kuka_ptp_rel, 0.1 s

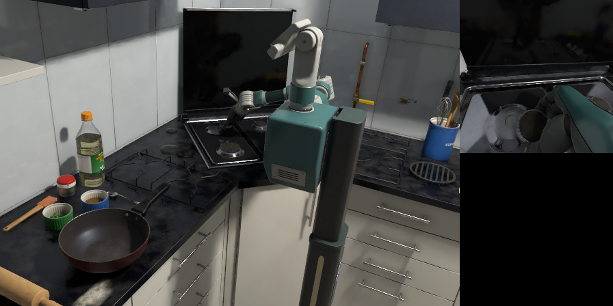R joints 62 85 -81 92 -141 49 -60, 539 -565 948, 48 11 -87, 23 -97 0, 39, tips 15 9 125, 16 81 126, 7 45 62, -10 43 56, -22 42 51. Torso joints 737. Base. Camera -250 1185 1751, 36 -82 -45, -90 -42 6

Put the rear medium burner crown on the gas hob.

PTP_REL {A1 0.22, A2 -0.82, A3 0.20, A4 -0.83, A5 0.22, A6 0.27, A7 -0.47}
GRIP(23.9)
